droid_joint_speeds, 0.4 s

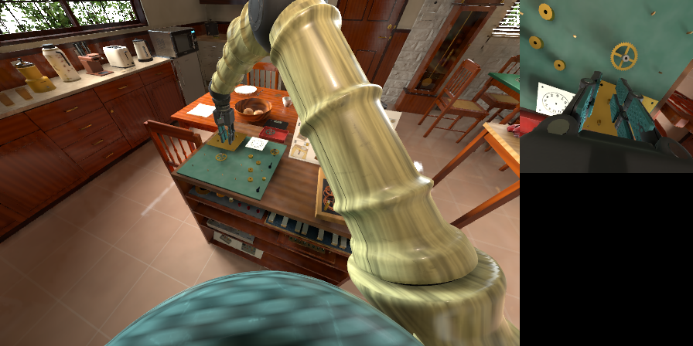R joints 129 -13 16 72 -5 -55 47, 868 66 116, 0 0 -100, 41 91 0, 26. Torso joints 607. Base. Camera 130 -9 607, 70 -8 -71, -11 -99 0

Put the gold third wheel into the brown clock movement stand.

[-0.01, -0.02, 0.16, 0.10, -0.18, 0.10, 0.19, 0.76, -0.001, 0.000, 0.000, 0.000]
